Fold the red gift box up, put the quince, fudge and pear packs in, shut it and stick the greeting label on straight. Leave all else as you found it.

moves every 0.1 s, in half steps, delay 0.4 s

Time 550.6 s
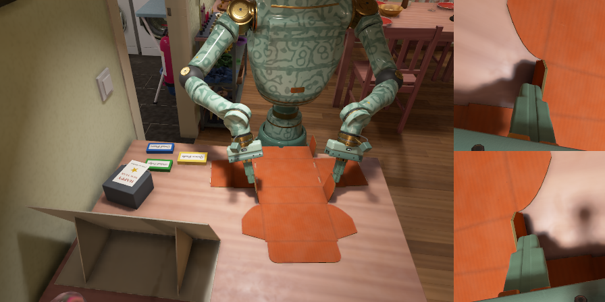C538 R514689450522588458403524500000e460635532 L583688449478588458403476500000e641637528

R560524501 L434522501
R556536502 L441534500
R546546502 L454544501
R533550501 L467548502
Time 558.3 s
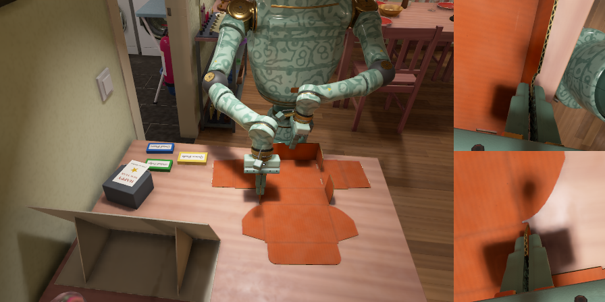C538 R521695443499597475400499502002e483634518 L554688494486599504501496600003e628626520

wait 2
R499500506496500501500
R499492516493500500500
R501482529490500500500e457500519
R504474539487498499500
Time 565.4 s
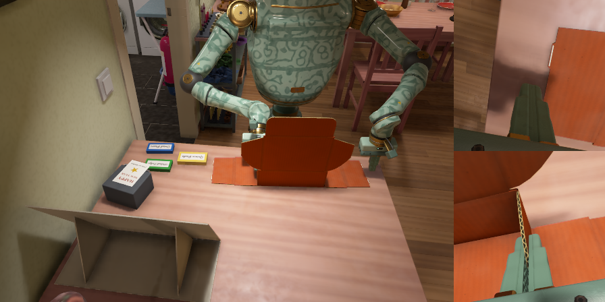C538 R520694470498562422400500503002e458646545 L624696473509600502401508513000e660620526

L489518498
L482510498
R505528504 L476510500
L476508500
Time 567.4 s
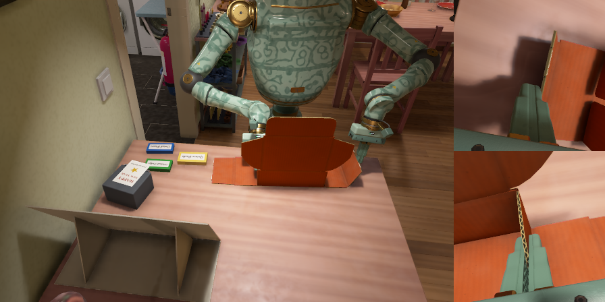C538 R520694470497562422400500503002e458646545 L607687473478594473402478504000e672622534

L463454487494498505540
L479470491496498501540
L494492495500498500540
L499500496500500500535
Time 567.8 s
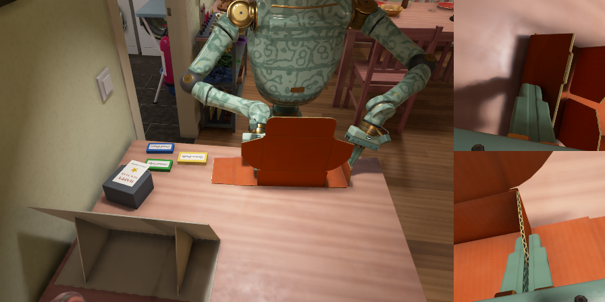C538 R520694470497562422400500503002e458646545 L600688472463588471407463505000e672626536

hold
hold
L499502498
hold
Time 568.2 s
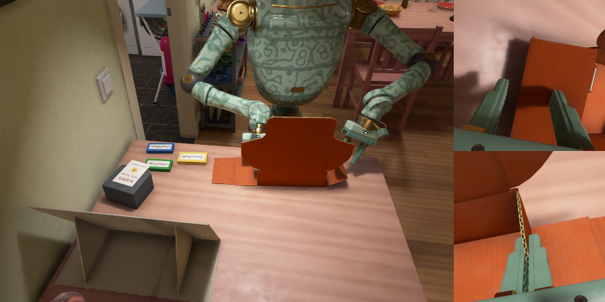C538 R520694470497562422400500503002e458646545 L598684471463588469407463504071e671625535

hold
L468490493497498500500
L437480488493496500500
L420488488488496501500e455506471
L420506491484494499500
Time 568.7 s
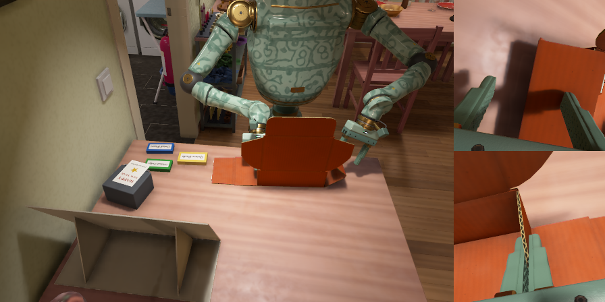C538 R520694470497562422400500503002e458646545 L597684471463588469407463505071e671625535

L429520494488496487500
L442526498495498476500
L466518497499500481500
hold
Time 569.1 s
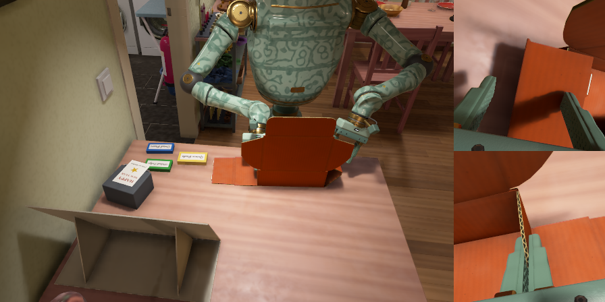C538 R520694470497562422400500503002e459646545 L585682470464585463407463505072e663627530

hold
L502502499500500500474
hold
L500504497
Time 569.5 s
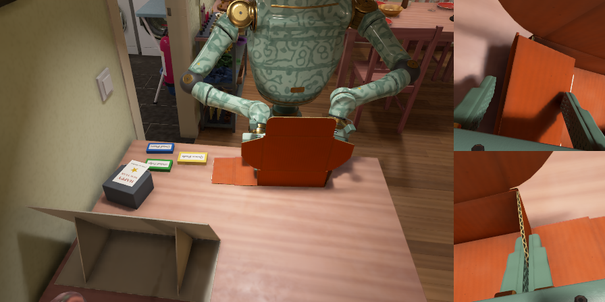C538 R520694470497562422400500503002e459646545 L575685470474587459404474505072e652628526

hold
L498506497500500497500
L490518497501500487500
L486530498501500477500
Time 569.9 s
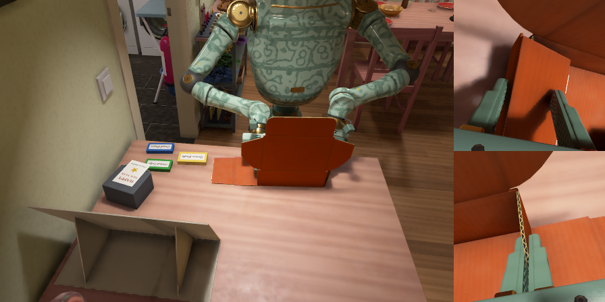C538 R521694470497562422400500503002e458646545 L575685470474587458404474505046e653628526

L490540500499500471500
L502546499498500467500
L519546496499500468500
L533540494499500471490
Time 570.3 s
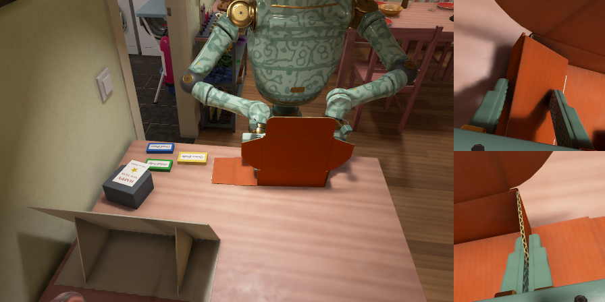C538 R521694470497562422400500503002e459646545 L574688470482589458402482505046e648628524

L534526495499500481476
L528516497
L523512494
L518516494
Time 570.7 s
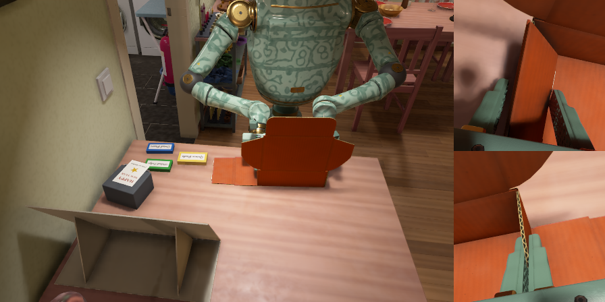C538 R521694470497562422400500503002e459646545 L577696470501590457400504505046e639630523

L518524494
L515530494
L518534494
L517536493499500498493e506508505
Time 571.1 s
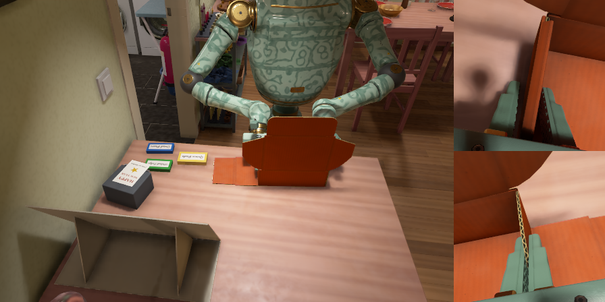C538 R521694470498563422400500503002e459646545 L579698470504590457400506505022e640631523

L517534493e508506504
Le507510507
hold
hold
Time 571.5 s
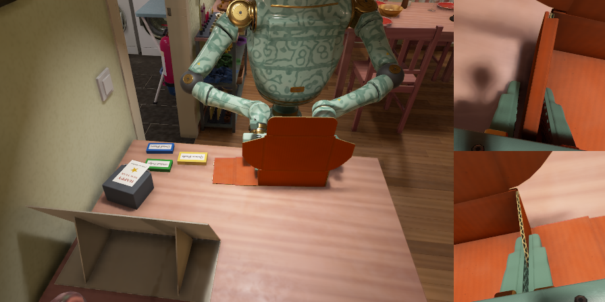C538 R521694470498563422400500503002e459646545 L579700470505591459400507504021e639631523

hold
L516534491
L516534491494502499500
hold
L516534491494500499495
hold
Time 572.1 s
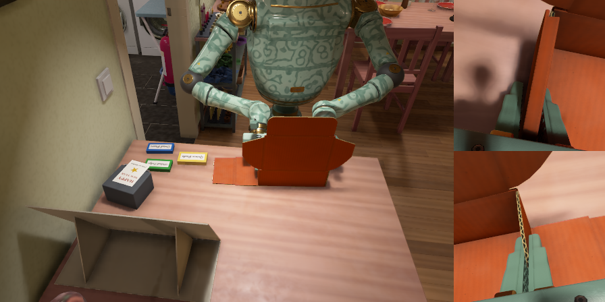C538 R521694470498563422400500503002e459646545 L579700470504591460400507504016e639631523

hold
hold
hold
L515532489493502497497
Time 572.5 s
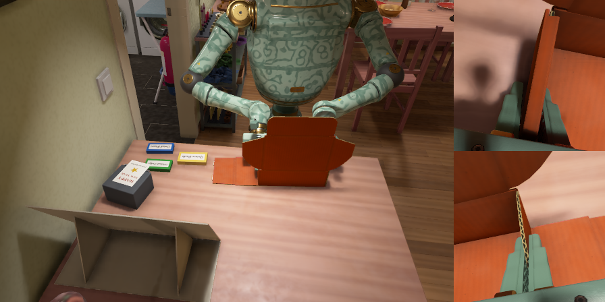C538 R521694470498563422400500503002e459646545 L579700470504592460400506504013e639631523

hold
hold
R501514502 L505522494494502502500
R501504502501500502521 L499512496494500505495
R503502500 L498510497494500505504
R503500500498500501500
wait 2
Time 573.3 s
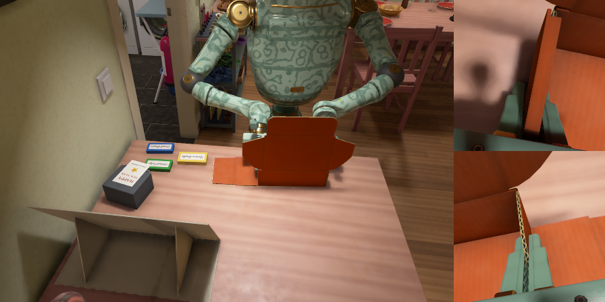C538 R521694470498563422400500503002e459646545 L579700470502592461400504503011e640631523

hold
R498496501500500500500
R499462513512500499500
R494426526524502500477e481468484
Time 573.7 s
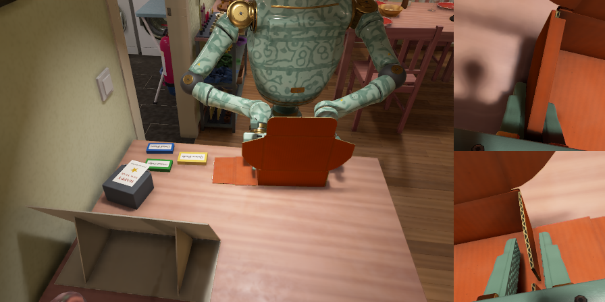C538 R522694470498563422400500503023e459646545 L579700470501592460400502503009e641631524

R475426528533502501500
R450452523536502502500
R425482519538502502500
R406500516540500504500
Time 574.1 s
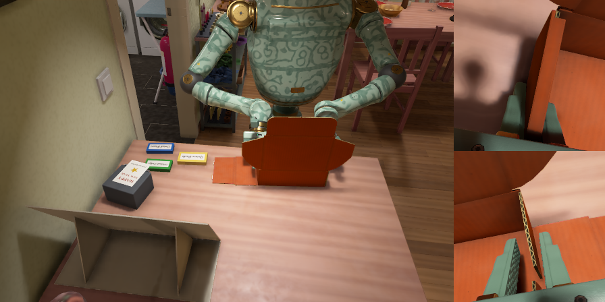C538 R521689472498567426400500503023e457643544 L579700470501592460400502503009e641631524

R399510511540500504500
R402516511540502504500
R412524511540500504500
R421532510540498504500
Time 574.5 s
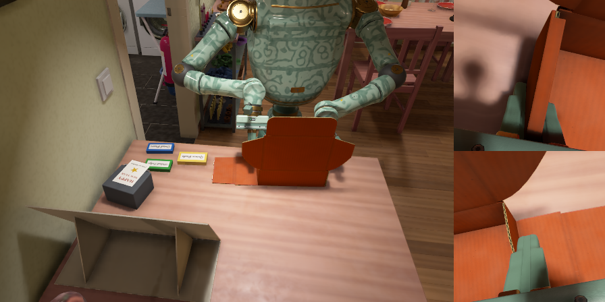C538 R510680477496583445400498504000e448632544 L579700470501592460400502503009e641631524

R433540509540498504500
R440548509538498505500
R447554509538496505500
R454552508535496504500
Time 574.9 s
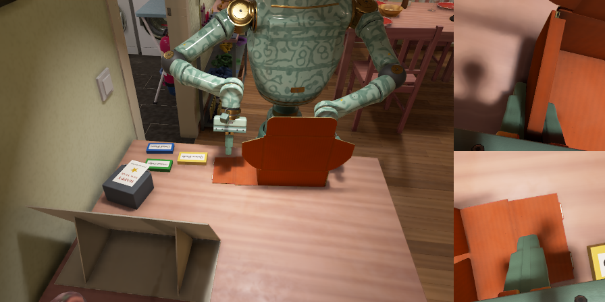C538 R490684480494595470400494502000e442624547 L579700470501592460400502503009e641631524

R472534505524498502500
hold
R499500498
hold
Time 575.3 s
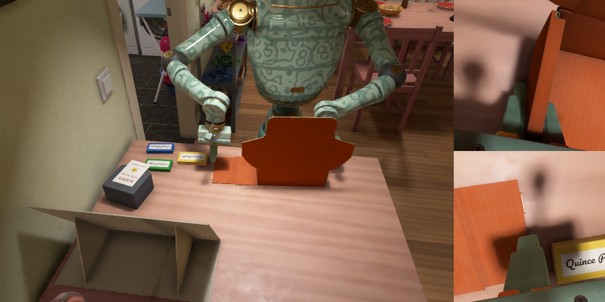C538 R478694482492600497400492498000e445626543 L579700470501592460400502503009e641631524

R500504497
R503522498
R504538499497502500500
R504538499
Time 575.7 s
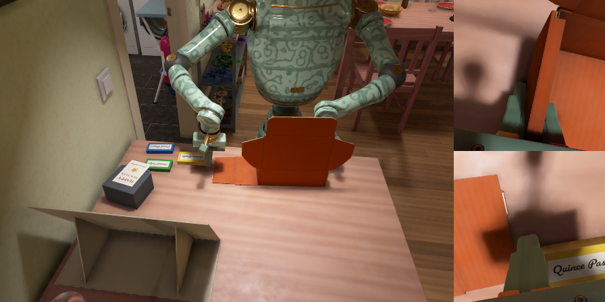C538 R476697482491600504400491497000e446627542 L579700470501592460400502503009e641631524

R506526498500500500500
R513512498
R522506499
R526506499
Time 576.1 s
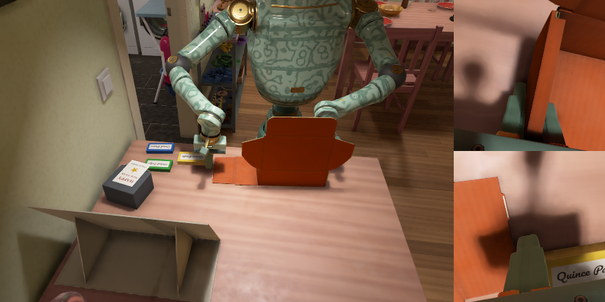C538 R476702482491600503400491498000e448630542 L579700470500592460400502503009e641631524

R522502499499500498500
R516490498486498498500
R516476498474496499500
R517470500473498497500
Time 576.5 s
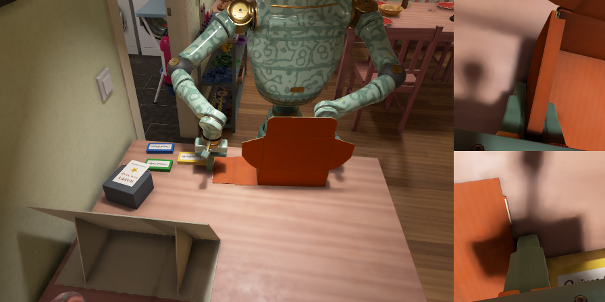C538 R478703482490599503400490498000e449630541 L579700470500592460400502503009e641631524

R520476500477500495500
R520482500480500492500
R522480499481502491500
R532472499483504483500
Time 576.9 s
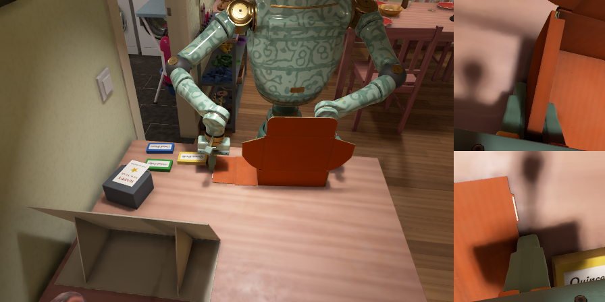C538 R479700482489599492401488498000e445628545 L579700470500592460400502504009e641631524

R542464500485504472500
R549464499489502464500
R553470499496500461500
R560482498499498461500
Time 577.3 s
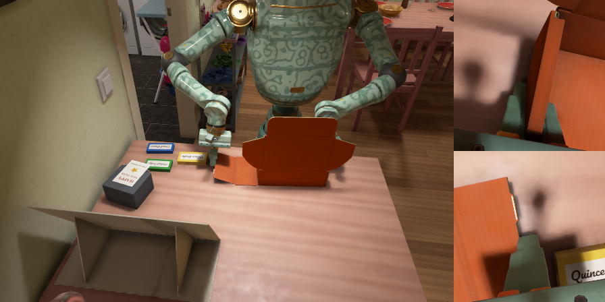C538 R481696482491597477400491502000e441626550 L579700470500592460400502504009e641631524

R558496498499498464500
R544520496497500465500
R529532492496500471500
R528500487493502483500
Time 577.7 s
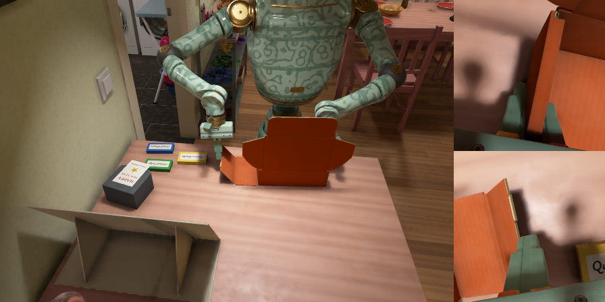C538 R490689482513595471401515505000e438623553 L579700470500592460400502504009e641631524

R535458487491502494540
R526456489494502499540
R511480492497502500540
R502496496500502500532
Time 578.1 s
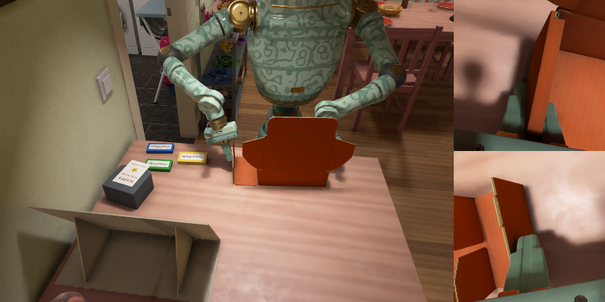C538 R498692481533589469407536504000e439625554 L579700470500592460400502504009e641631524

R500498497500500500500
hold
hold
hold
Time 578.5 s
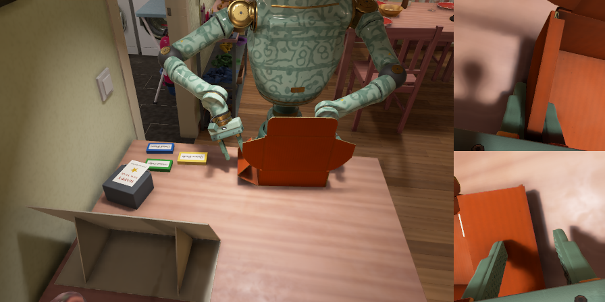C538 R502686479534588466407537504067e439625553 L579700470500592460400502503009e641631524

R530488491496502501500
R560478484493504500500
R579488483487506499500
R579506487485506503500
